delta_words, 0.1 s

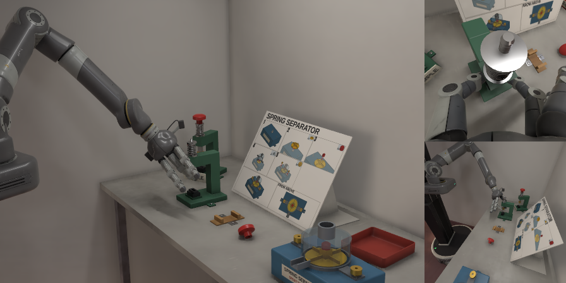R -83 607 1789, 68 73 0, 4 -3 -100, 32, tips 0 -29 176, 30 125 157, 0 26 178, -30 125 157. Base. Camera 1528, -1 27 96, 100 3 0

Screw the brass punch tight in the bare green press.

R left 1 down 2 cw 3 close 1t500501500i500500501m500500500r500500500 B500500500
